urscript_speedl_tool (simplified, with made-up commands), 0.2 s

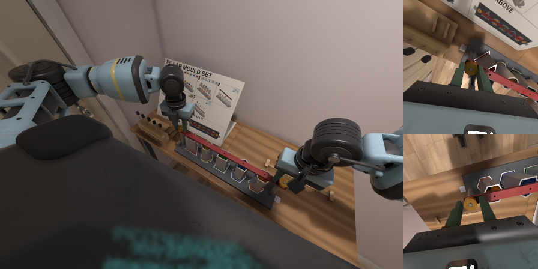R 255 421 154, 0 100 0, -83 0 56, 38. L -87 421 379, 0 100 -1, 95 0 -31, 28. Base. Head 28 51. Camera 552, 0 77 63, 100 0 0

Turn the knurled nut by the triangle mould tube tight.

right: speedl(in_tool([-0.001, -0.002, -0.001, 0.00, -0.01, -2.06]), a=5)
right: rq_move(166)
left: speedl(in_tool([0.002, 0.002, 0.000, -0.04, -0.02, 2.06]), a=5)
left: rq_move(217)
set_base([0.000, 0.000, 0.00])
set_head([0.00, 0.00])
